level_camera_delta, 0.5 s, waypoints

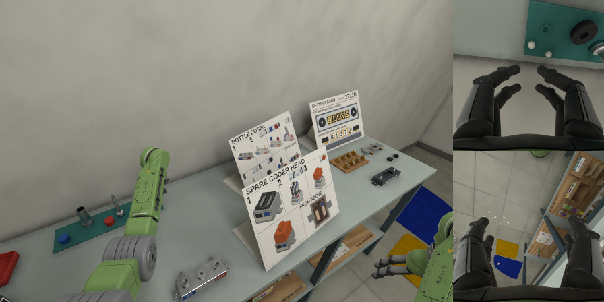R 491 638 247, 0 100 0, -78 0 63, 126, tips 18 -74 147, 18 74 147, -18 74 147, -18 -74 147. L -315 649 657, -32 84 43, -80 0 -60, 26, tips 18 21 146, 18 -21 146, -18 -21 146, -18 21 146. Base. Head 4 36. Camera 1607, 0 59 81, 100 0 0

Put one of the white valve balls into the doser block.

R500500500i500500500m500500500r500500500 L492525503504504502499t500499500i500499500m500499500r500499500 B500500500
